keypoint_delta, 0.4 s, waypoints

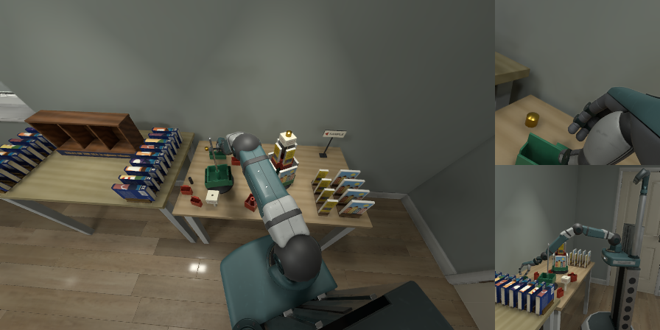R -201 787 795, -40 89 21, 1 -22 97, 23, tips 15 28 124, 21 65 125, 4 66 126. Base. Head -19 50. Camera 873, 0 77 64, 100 0 0

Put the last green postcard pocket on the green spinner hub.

R494523503501502491501501500t500500500i500500501m500501500 B500500500 E500500
